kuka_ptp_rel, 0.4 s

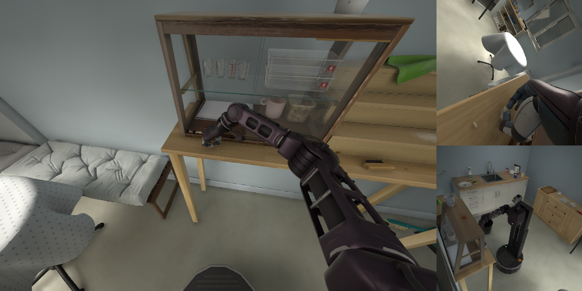R joints 75 19 -73 67 98 -64 -67, 581 31 1009, 25 6 -97, -20 98 0, 1, tips 15 27 90, 16 46 92, 6 37 61, -8 34 54, -18 33 49. Torso joints 732. Base. Head 0 45. Camera 133 -2 1455, 71 0 -71, 0 -100 0

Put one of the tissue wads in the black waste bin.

PTP_REL {A1 -0.03, A2 -0.08, A3 0.09, A4 -0.44, A5 0.10, A6 -0.11, A7 -0.40}
GRIP(3.5)
SET_thumb({thumb_x -0.1, thumb_y -2.8, thumb_z 0.3})
SET_index({index_x 0.2, index_y 4.5, index_z 1.0})
SET_ring({ring_x 0.1, ring_y 0.1, ring_z 0.9})
SET_little({little_x -0.5, little_y -0.5, little_z 1.3})
